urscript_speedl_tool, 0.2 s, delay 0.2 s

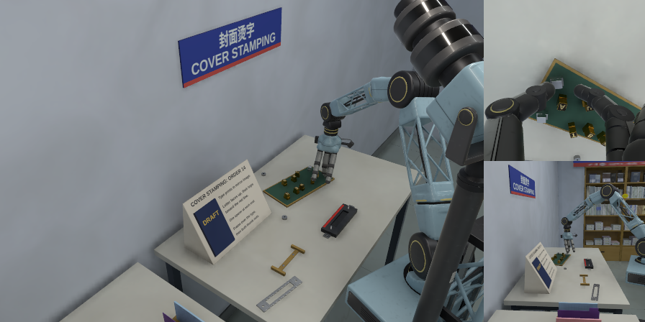R 361 1008 1517, -3 100 -8, -37 -8 -93, 28, tips 0 -27 176, 30 125 157, 0 25 178, -30 125 157. Base. Camera 1067, -1 53 85, 100 2 0

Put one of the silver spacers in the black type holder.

speedl(in_tool([-0.002, -0.010, 0.045, 0.00, 0.00, 0.00]), a=5)
rq_move(207)
set_thumb([0.000, 0.000, 0.000])
set_index([0.000, 0.000, 0.000])
set_middle([0.000, 0.000, 0.000])
set_ring([0.000, 0.000, 0.000])
set_base([0.000, 0.000, 0.00])
